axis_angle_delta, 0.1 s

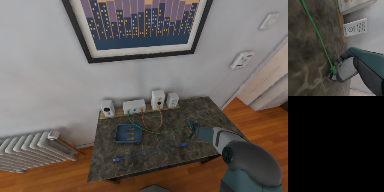R 461 524 14, 54 0 -84, 1 100 0, 18, tips 14 24 125, 15 70 125, 6 44 74. Base. Head 75 45. Camera -39 251 769, 18 68 -71, 97 -26 0

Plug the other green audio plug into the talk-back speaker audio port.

position: 0.0 0.0 -0.1; rotation: 0.39 0.81 0.44 0.1; gripper: 1.0; thumb: 0.1 0.6 0.0; index: 0.0 -0.5 0.0; middle: 0.0 0.0 0.0
base: 0.0 0.0 0.0
